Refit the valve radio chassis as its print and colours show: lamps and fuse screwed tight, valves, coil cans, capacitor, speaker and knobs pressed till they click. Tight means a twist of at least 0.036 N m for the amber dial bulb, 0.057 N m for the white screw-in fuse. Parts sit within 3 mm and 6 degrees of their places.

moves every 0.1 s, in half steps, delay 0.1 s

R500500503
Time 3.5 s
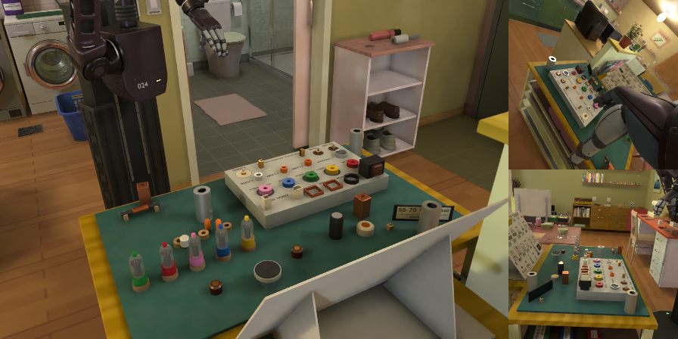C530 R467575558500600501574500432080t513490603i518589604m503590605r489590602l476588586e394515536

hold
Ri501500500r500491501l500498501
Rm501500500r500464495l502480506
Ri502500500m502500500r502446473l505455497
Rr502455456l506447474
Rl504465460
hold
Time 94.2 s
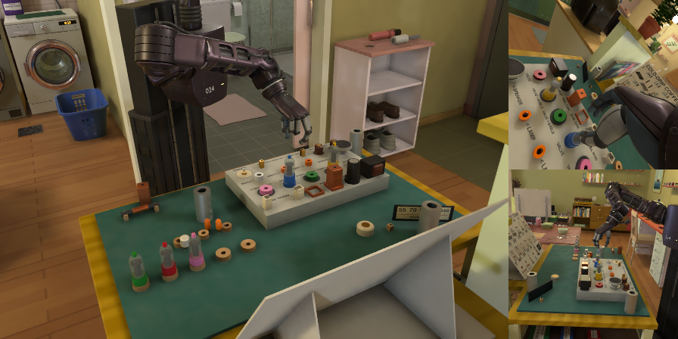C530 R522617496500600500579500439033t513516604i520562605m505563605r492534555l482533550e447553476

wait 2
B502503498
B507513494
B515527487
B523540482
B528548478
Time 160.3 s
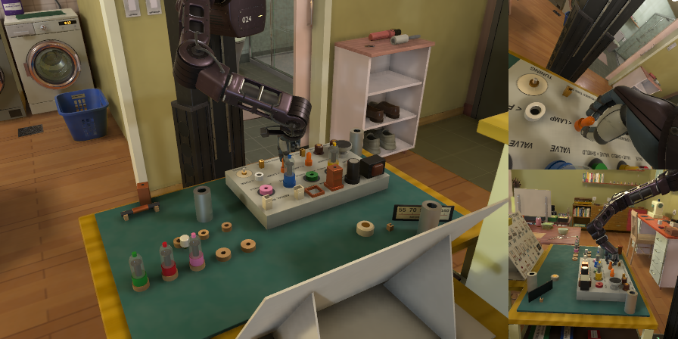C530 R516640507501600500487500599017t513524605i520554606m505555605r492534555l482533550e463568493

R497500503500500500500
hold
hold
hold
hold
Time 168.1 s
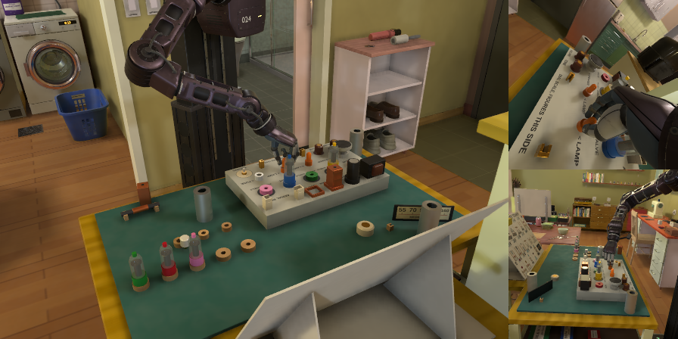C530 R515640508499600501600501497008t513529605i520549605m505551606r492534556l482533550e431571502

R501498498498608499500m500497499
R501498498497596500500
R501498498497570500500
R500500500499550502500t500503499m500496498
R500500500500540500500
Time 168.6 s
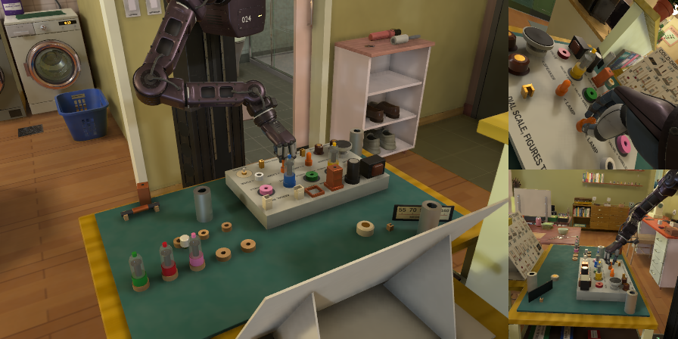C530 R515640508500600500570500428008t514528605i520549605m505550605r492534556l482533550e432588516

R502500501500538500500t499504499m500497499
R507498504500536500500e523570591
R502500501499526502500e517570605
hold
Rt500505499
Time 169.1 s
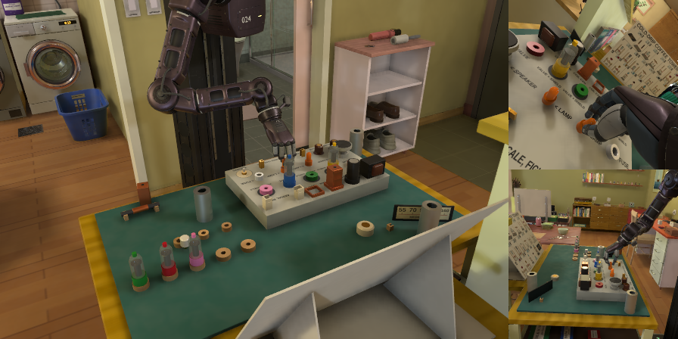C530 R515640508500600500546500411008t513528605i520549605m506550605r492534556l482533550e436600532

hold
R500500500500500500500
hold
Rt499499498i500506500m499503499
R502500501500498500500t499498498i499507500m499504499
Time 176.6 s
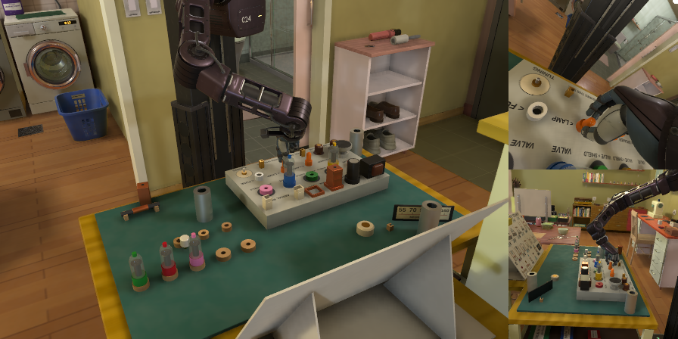C530 R515640507500600500487500599016t513525604i520554605m506554606r492534556l482533550e463568494

R502500501500504500500t500504500
R500500503500506500500t500506498i500498499m499497498r500500499e501490496
R500500503500518500500t501514495i499494498m499494497r500500497l500500498e491490495
R500498503500554500500t502515494i499494497m499494496l501500498
R499498502500590500500t502518493i499492497m500493497
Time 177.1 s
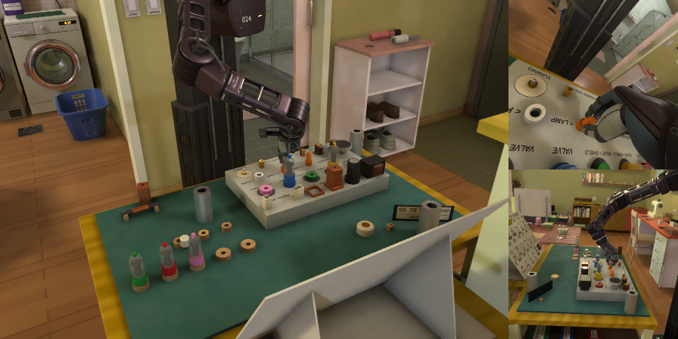C530 R515641507500600500506500600006t513529604i520549605m505548604r492534554l482533548e460566493

R497498503500606500500t502520492i498491496m500493497r500500498l501501498
R497498503500608500500t502521491i498490496m500493497r500500498
R499498504500600500500t502520491r500500498l500500498
R499500504500594500500t502518493i498491497m500493497r500500498l500500498
R499498504500586500500t502516494i498492497m500494497r500500498
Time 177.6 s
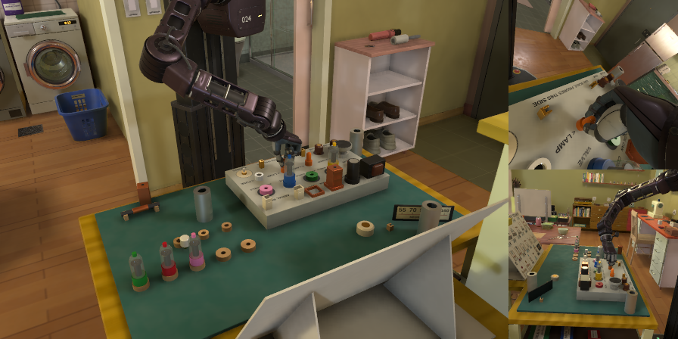C530 R515641507500600499582501558005t512531603i520549605m505548604r492534551l482534546e442562493

R499498507500580500500t502514495m500495498r500500498l500500498e456506516
R502498507501574498500t502512496i499494498m500496498r500500498e453536532
R502500507501578498500t502510497m500497499r500501498l500501498
R502500507500586500500t502510497i499495498
R502498504500594500500t502509497m500497499
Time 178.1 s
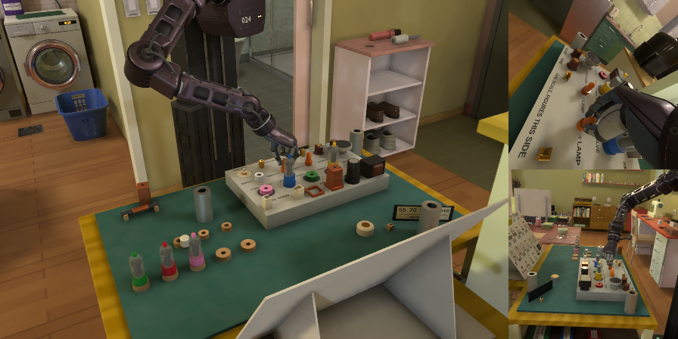C530 R515641507499600500600501491006t512530604i520549605m505549605r492535548l482534543e431570501

R503498503498604499500i499496499r500501499
R502498501498600499500
R502498501498578499500t503510496i499495498m500496498
R502498501499556502500
R503498500499544502500
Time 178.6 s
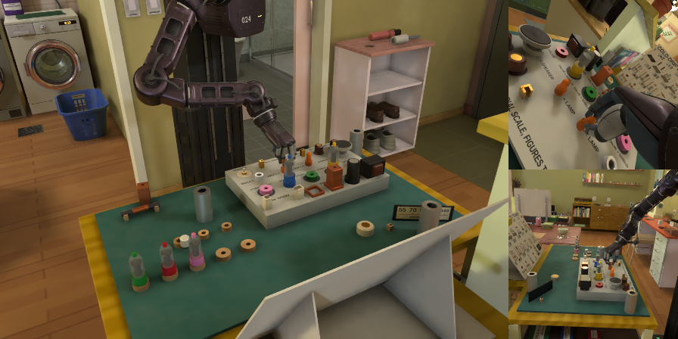C530 R515641508500600501568500426006t512530603i519550605m505549605r492535547l482535543e432587514

R504498501497542500500t503513495i499493497m500495497r499501500e520542542
R506496502498538499500t503517493i499491497m500493497e519568590
R502498501500526500500t504520492i499491497m500493497e512560590
R500498500499512502500t505522491i498491497m500491496
Rt505520491
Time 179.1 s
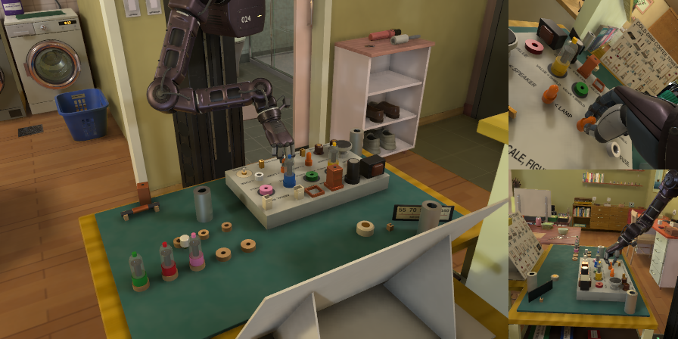C530 R515641508500600500546500411005t512530603i520548604m505549605r491536547l482535543e436599529

Rt504518493
Rt503513496i499494498m500494498
R500498500500498500500t501505498i500498499m500498499
R502498501500490500500t500499500i500501500m500502500
R502500501500456500500t500497500i500503500m500504500
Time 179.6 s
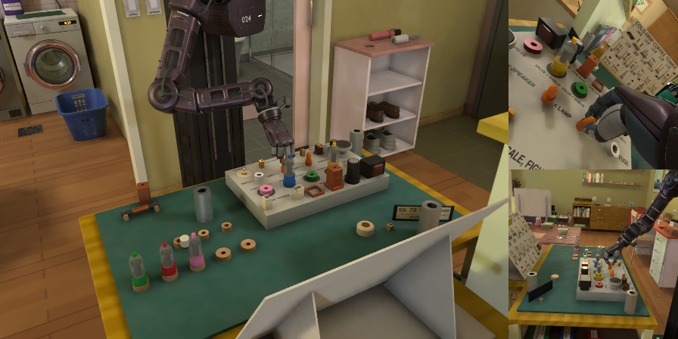C530 R515641508500600500549500413008t512529604i520549605m506549605r491536547l482535543e435598529

R502500501500420500500i500503500m500504500
R500500500500402500500
R500500500500396500500
R500500503502394501500t500499500i500501500m500501500r500498502l500500502
R500498503502396501500t500498500i500501500r500499502l500499503
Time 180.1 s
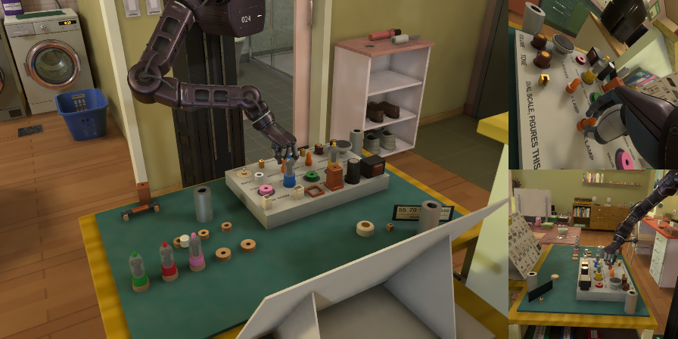C530 R515641508500600500597500476013t512526604i520552605m506553605r491536548l482535543e428579509

R500498500500406500500i500502500m500501500r500498506l500498505
R500498497500414500500l500499503
R500500497500414500500r500500503l500500503
R500500497500410500500t501499501r500500502l500500502
R502498501501404498500r500500502
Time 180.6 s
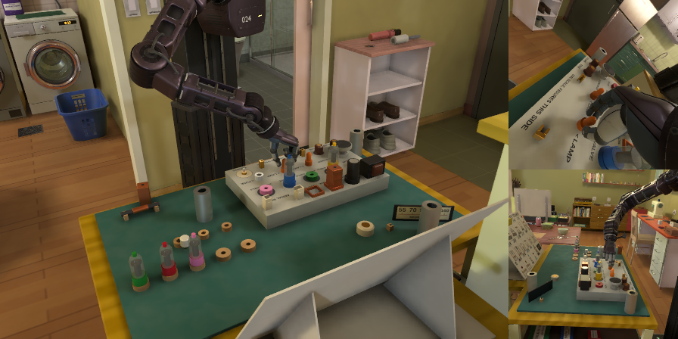C530 R515641507499600499585501553017t512525604i520554605m506554605r491534553l481533548e438568497

R503496503503400500500l501500501
R503498503503396500500i500500501l501500501e577512488
R503500503500396500500
R503498503500412500500e577492488
R502498504499448502500
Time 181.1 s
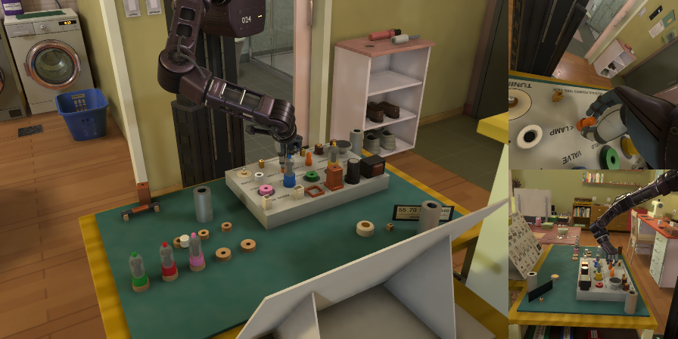C530 R515641507501600501514499599018t513524605i520555606m506554605r491534555l482533550e456570495

hold
hold
hold
R500500503500502500500t500505500i500495500m500496501
R500500503500504500500e498492496
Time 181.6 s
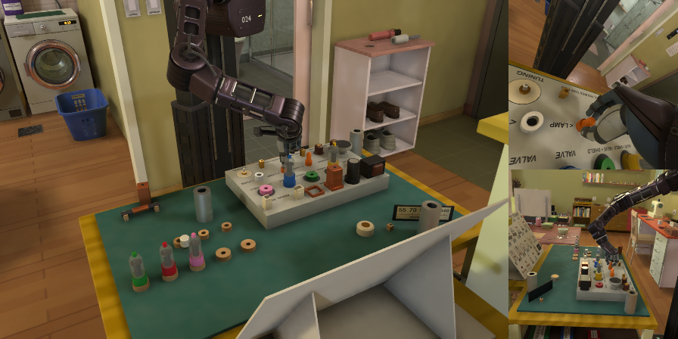C530 R515641507500600500507500600016t513524605i520554606m506554605r491534555l482533550e458569494

R500500503500504500500t500503499i500497499m500498500
R502498501500512500500t501509497i500496498m500497498
R499500502500544500500t500503500i500499500m500499500
R499500502500578500500t500502499m500499500
R497498503500598500500t501510497i499495499m499496499r500500499l500500499
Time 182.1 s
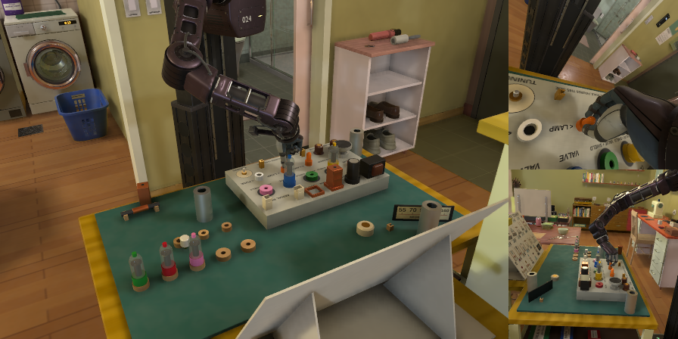C530 R515641507500600500536500593009t512528605i520550606m506550605r491534555l482533550e452568494

R499498502498600499500t502518493i498491496m499492496r500500497l500500498
R500500503498596499500t502515495i499492497l501500498e439474502
R500500503500590500500t502512496m500493497l501500498
R502498504500584500500t502511497i499493498m500494498r500500498l501501498e455500514
R502498507501582498500t502510497i499494498r500500498e449532533
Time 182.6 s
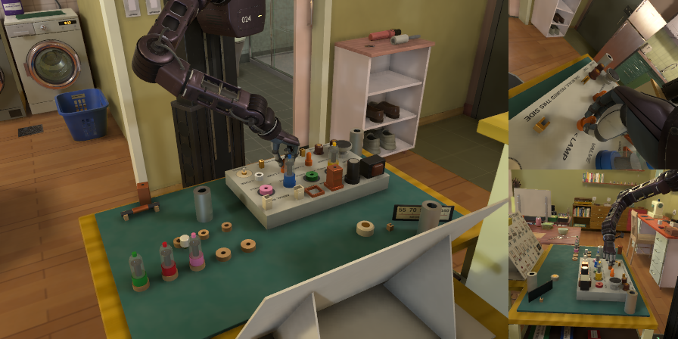C530 R515641507499600499593501537006t512530604i520548605m505549605r491534552l482533547e437564496

R501498506501582498500t502509497i499495498m500496498r500500498l500500498
R502500504500592500500t502507498i499497499m500497499r500500498l500500498e460562555
R503500503500600500500t502505499i499498500m500498499r500500498
R502498501500606500500t502504499i499499499r500501499l500501499
R502498501500604500500t502503499i500499499m500499499l500500501
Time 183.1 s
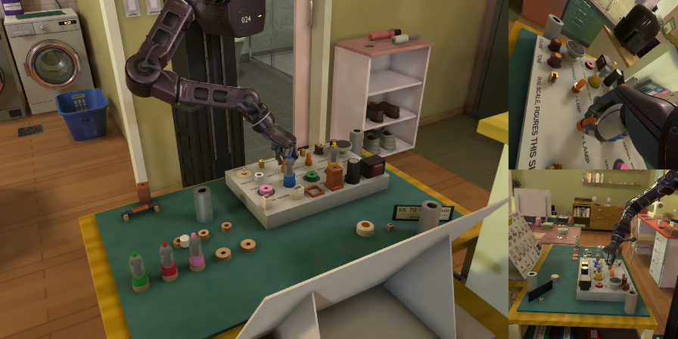C530 R515641508500600501591500458007t512529604i520548605m505549605r492534549l482534544e429580510

R502500501499596502500i500499499r500501501
R502500501499588502500t502502500i500499500r500500502l500499502
R502500501499568502500t502506498i499498499m500497499e537570582
R500500500499538502500t502510497i499496499m500496498r500500499l501500500
Ri499497499m500497499l501501498
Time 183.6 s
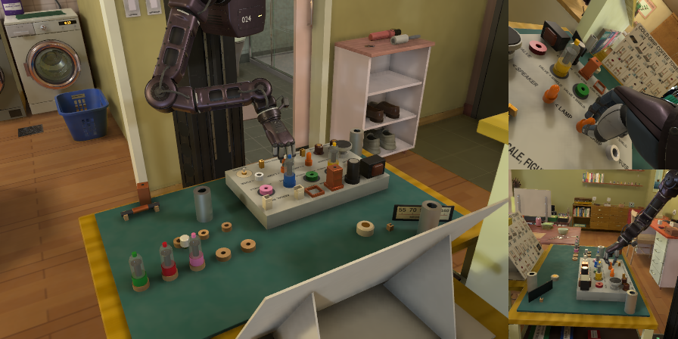C530 R515641507501600500547500412007t513528604i520548605m505549605r492534551l482533546e436598528

Rt502508498
Rt501508498r500501498
Rt500504499i500498500m500499500r500500499
R500500503500498500500t499501500i500499500m500501500r500500501l500500501
R500500503500478500500t499498500i500502500m500502500
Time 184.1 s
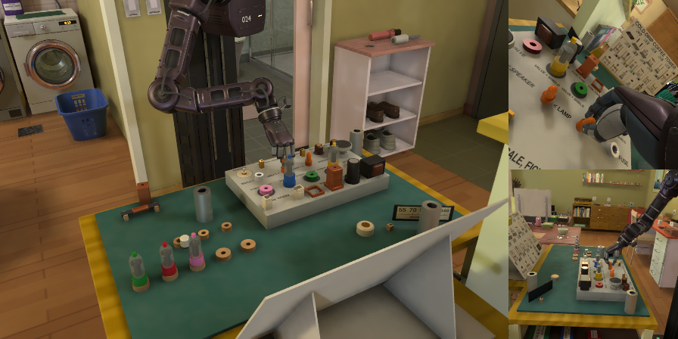C530 R515641507500600500546499411008t513528605i520549605m505549605r492535549l482534544e436598528

R500502503502442501500t500496500i500504500m500504500
R500502503502412501500
R500500500500402500500
R500498500500400500500t500499500i500502500m500502500r500500501l500500501
R500500503500398500500r500500502
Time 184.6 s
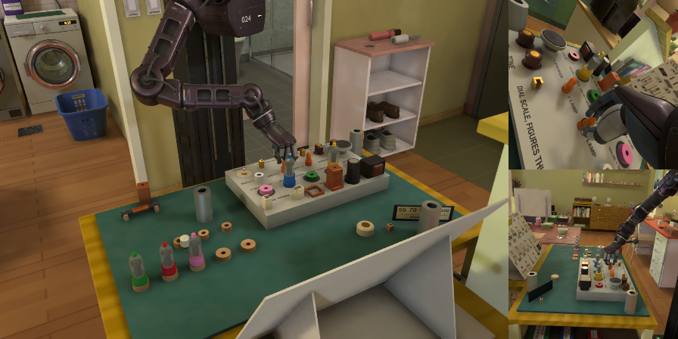C530 R515641508499600500593500463015t513524605i520553605m505553605r492535550l482534545e428582511

R500500503501402498500i500502500l500500502
R500498500501408498500
R501498498500412500500m500501500r500500502e549434440
R501498496500414500500l500500501
R501498496500412500500l500500501
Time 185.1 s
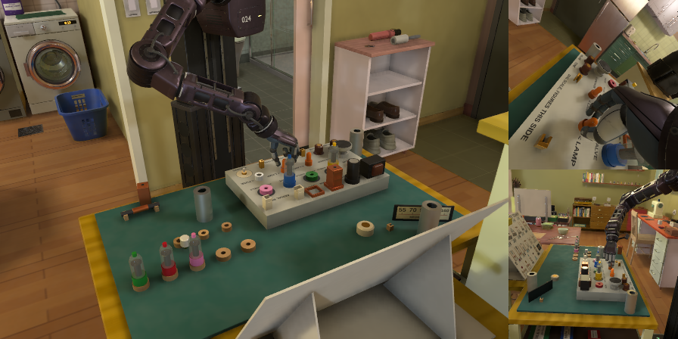C530 R515641507499600499591501542017t513524605i520554605m505554605r492535553l482534547e437565496

R503498503503406500500r500500502l500500501
R503498503501402498500
R503496503500400500500
R503498503500404500500r500499501l501499502e575510494
R502498504500432500500
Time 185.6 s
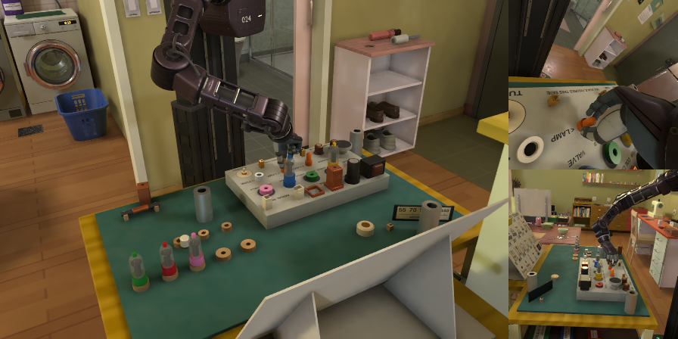C530 R515641507501600500528500596018t513524605i520554605m505555605r492535555l482534549e453569494

R502498501499468502500l500499501
R499500502
hold
Rt499504500i500497500m500497500
R500500503500502500500t499505500i500495500m500496500l501500500
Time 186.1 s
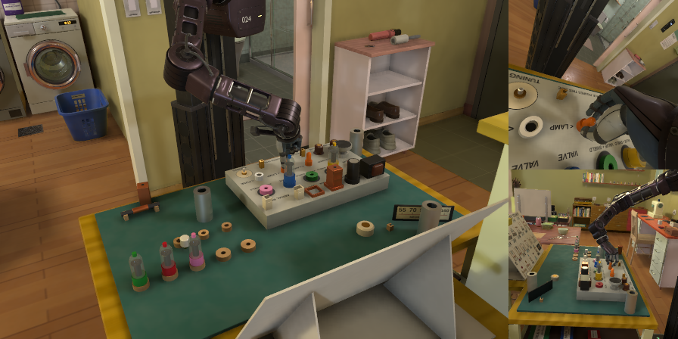C530 R515641507500600500515500599017t513524605i520554605m505554605r492534556l482533550e457569494

R500500503500504500500t500505500m500496500
R500498503500506500500t500502499i500499500m500499500
R500498503500508500500t501513495i499496498m500496498r500500499l500500499
R500500503500534500500t503522490i498491496m500492495r500500497l500500498
R502500501500570500500t503527488i498489495m499490495
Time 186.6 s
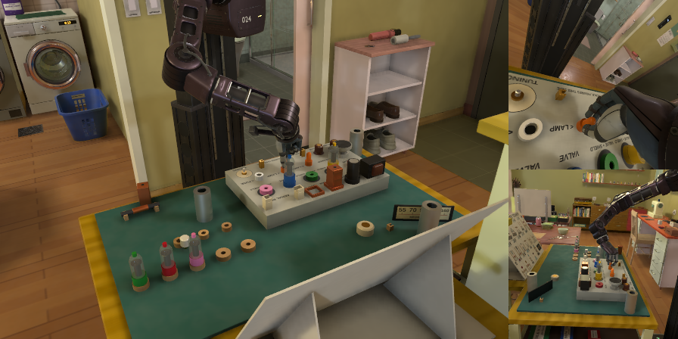C530 R515641507500600500525500597006t513530604i519549604m505549604r492534555l482533549e454569494

R500498503500594500500t504531483i498486494m499488494l501500498
R500498503498600499500t505533481i498485493m499487493r500500498l501500498
R502498504498594499500t505532482i497484493m500486493r500500498
R501498506500588500500t505529484m501488494r500500498l500500498
R502498507501584498500t504526487i496486494m501491496r500500498l500500498e456506519
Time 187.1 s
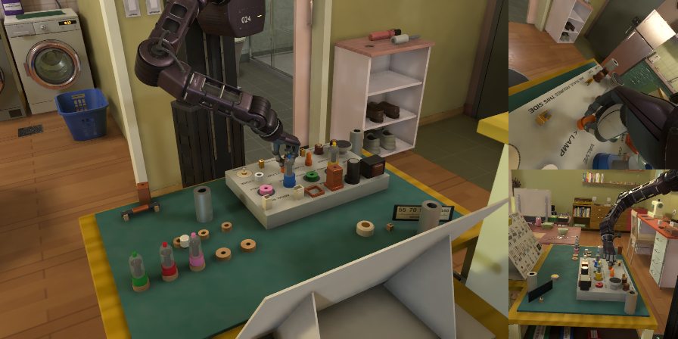C530 R515641507499600499589501547003t513532603i519551605m503546603r492534551l483533546e438565496

R504498508501582498500t502523489i499486495m501494497r500500498e451538540
R502498510500586500500t499521490i500487495m500497498r500500498l500500498e453560554
R504498508500594500500t498518492i500489496m501499499r500501498e464570563
R505498507500598500500t498515494i499491497m501499500l500501499e477578572
R506498505500600500500t500513495e495584579
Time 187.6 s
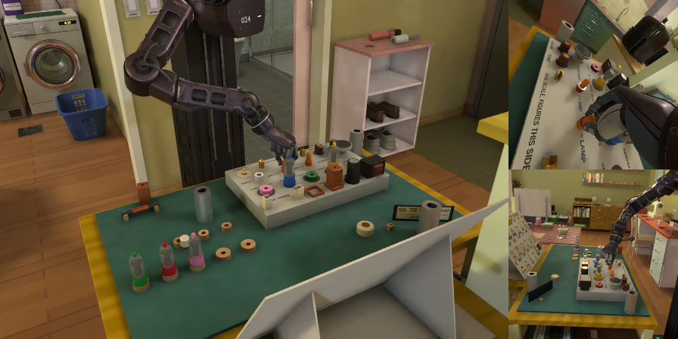C530 R515641507500600500595500470005t511531603i520550605m505549604r492534548l482533544e428579509

R505498504500602500500t503512496r499501499e515586582
R504498501498602499500i498494498m500496498l500501499
R503498500500592500500t506511496i498495498
R502498501499558502500m500497498r500501499
hold
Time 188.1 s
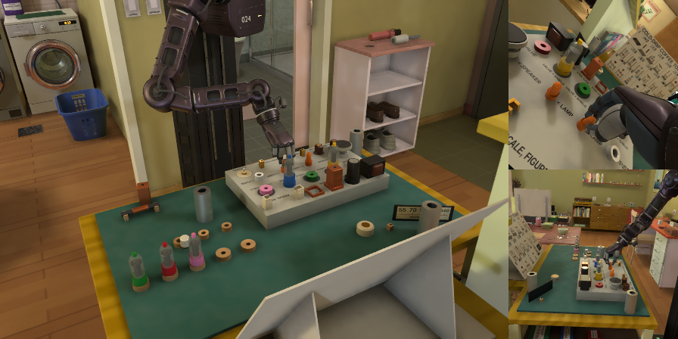C530 R515641508501600500548500412005t509531604i520549605m505549604r491535547l482535543e435598528

Rt506513495i499493497m500495498
Rt507516494i498492497m500494498
Rt505510497i499495498m500497499
R503498500500498500500t501503500i499499500m500499500
R503498500500488500500t500499500i500501500m500502500
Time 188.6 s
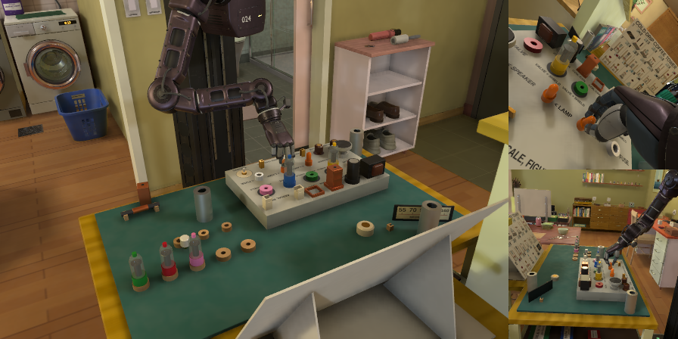C530 R515641508500600500547500412006t510530604i520549605m505549604r492536547l482535543e436598528

R503498500500454500500t500497500i500504500m500504500
R502500501499420502500m500504500
R500500503500402500500
R499500502500398500500
R500500500502398501500
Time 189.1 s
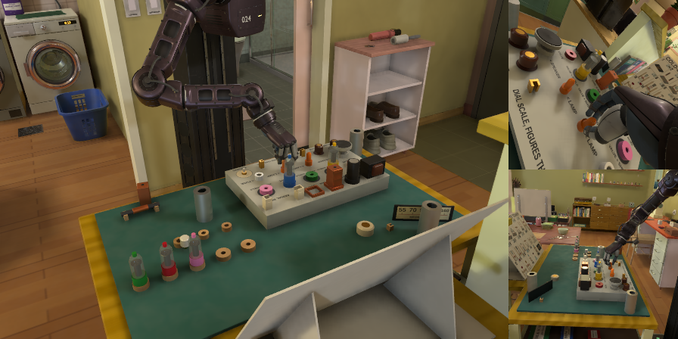C530 R515641508500600499591500458013t510527604i520553605m505553604r492536547l482535543e428583513

R500500500502400501500t501498500r500500501l500500501
R500500500500404500500i500501500r500500503l500499502
R500500500501410498500e545428436
R498500499500414500500t502499500m500501500r500499503l500499503
R499498494500414500500m500501501r500500503e550476471
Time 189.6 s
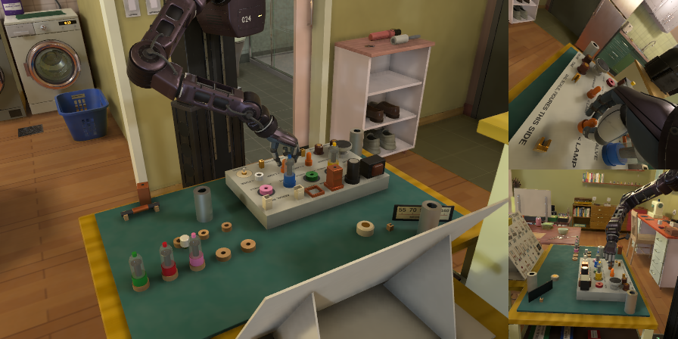C530 R515641507500600499593501538015t511525604i520554605m505553604r492535550l482534545e436566497

R502498501502408501500t502499501r500500503
R503498503502404501500m500501501r500500503l501499503
R502498504500402500500
R503498503501400498500i500501501
R503498503500420500500r500500501l500500502
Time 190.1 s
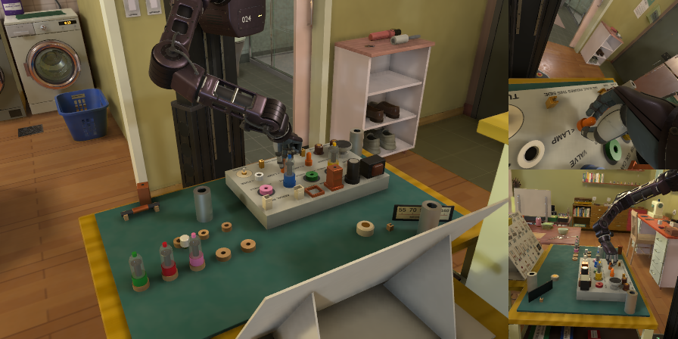C530 R515641507501600500533500594017t513524605i520554605m505554605r492535554l482533549e452569494

R502500504500458500500
Rr500499501
hold
hold
R502498501499502502500t500506499i500496499m500498499
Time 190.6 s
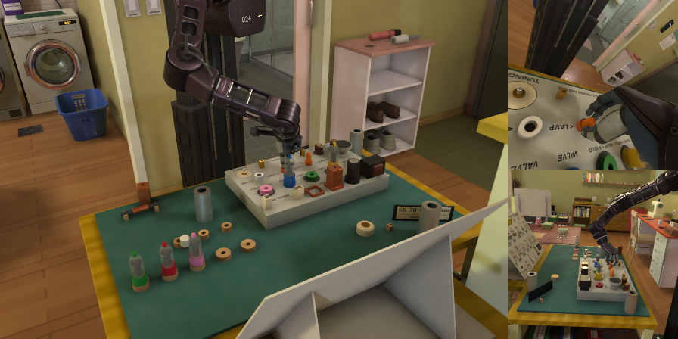C530 R515641507501600500515500599018t513524605i520555606m505554605r492534555l482533550e456569495

R502498501499504502500t502521493i499489497m500491496r500500499l500500499
R500500503500504500500t500506498i499496499m500497499r500500501l501500500
R499500504500512500500t502521491i498491496m500491496r500500499l500500499
R499500504500548500500t505533481i497484493m499487493r500500498l501500498e460490498
R500500503500588500500t507539475i497481491m499484491
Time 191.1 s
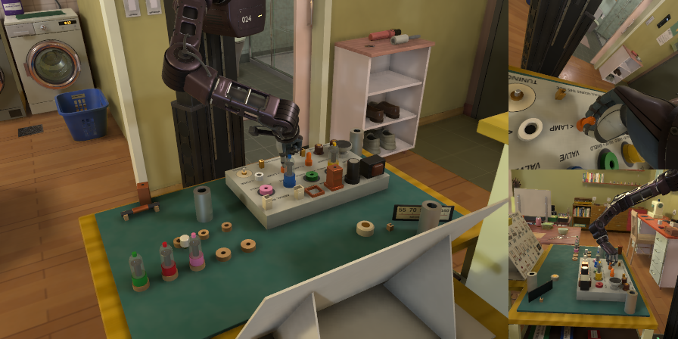C530 R515641507500600500529500596006t512530603i519549604m505549603r492534554l482533549e453569494

R499498504500612500500t507538474m499484491r500500498l501500498
R500498503500614500500t508537476r500500498l500500498
R501498506500602500500t510532480i496484492m500485492r500500498
R502498507500590500500t511527485i496486494m501488494r500500498l500500498e450500516
R504498508501584498500t512521490i496490496m500490495r500500498e450532536
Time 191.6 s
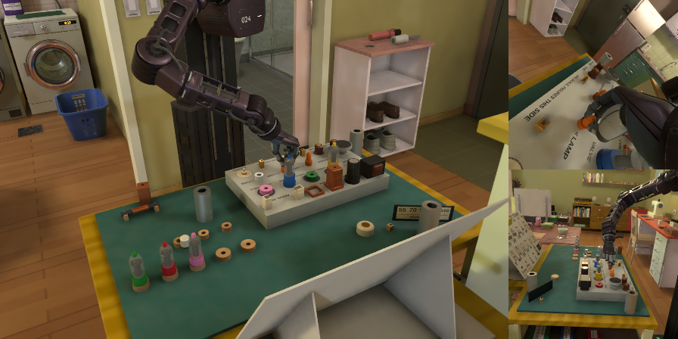C530 R515641507499600500594501534001t507534602i522548604m506549604r492534551l482533546e437565496

R502498510500588500500t508517492i496492497m498492496r500500498l500501498e449560556
R501498508500598500500t508512495i497496498m498495498r500500498
R502498504498608499500t510510497i499498499m500497499r500501498l500501498
R503496500498608499500t511507498
R502496501498576499500t511509498i499497499m500496498l500501499
